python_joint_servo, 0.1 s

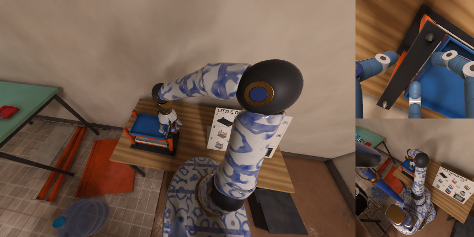R joints 10 20 58 118 -23 58 -22, 350 219 994, 0 -8 -100, 13 99 -8, 50, tips 0 -34 147, 28 16 147, -28 16 146. Torso joints 539. Base. Camera 13 156 1554, 58 4 -81, 7 -100 0
arm.servo_j([0.177, 0.341, 1.008, 2.053, -0.408, 1.005, -0.392])
arm.gripper.move(0.050)
arm.move_thumb(0.000, -0.034, 0.147)
arm.move_index(0.028, 0.016, 0.147)
arm.move_middle(-0.028, 0.016, 0.146)
torso.move(0.539)
base.move(0.000, 0.000, 0.000)

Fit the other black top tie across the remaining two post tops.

arm.servo_j([0.192, 0.322, 1.021, 2.042, -0.386, 1.026, -0.411])
arm.move_index(0.029, 0.017, 0.147)
arm.move_middle(-0.028, 0.017, 0.146)
